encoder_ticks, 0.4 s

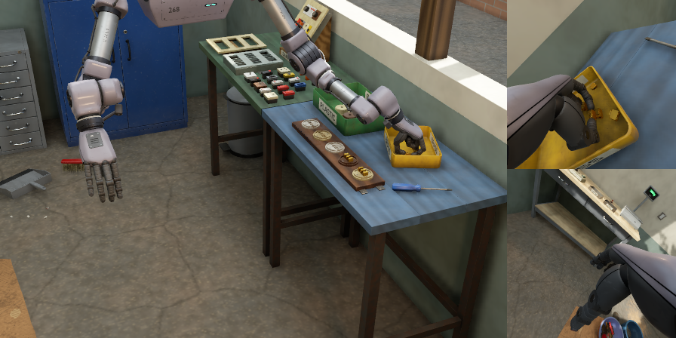R joints 25 25 93 25 -81 1, 592 -425 998, 0 0 -100, 100 0 0, 96, tips 15 -12 123, 26 105 124, 5 106 125, -16 106 122, -40 102 103. L joints 14 26 58 -8 -54 64, 483 590 779, 0 0 -100, -46 -89 0, 8, tips 14 -30 108, 22 -61 110, 5 -45 63, -12 -43 56, -28 -40 51. Torso joints 518. Base. Camera 1955 -669 1820, -78 36 -50, 42 91 0
2335,2337,3103,2334,1129,2061,96,15,-12,123,26,105,124,5,106,125,-16,106,122,-40,102,103,2208,2338,2708,1954,1435,2776,8,14,-30,108,22,-61,110,5,-45,63,-12,-43,56,-28,-40,51,518,0,0,2048

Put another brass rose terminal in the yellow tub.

2336,2338,3103,2334,1130,2061,96,15,-12,123,26,105,124,5,106,125,-16,106,122,-40,102,103,2173,2342,2887,1943,1237,2854,13,15,-27,108,22,-66,110,5,-44,71,-12,-41,64,-27,-38,58,518,0,0,2048
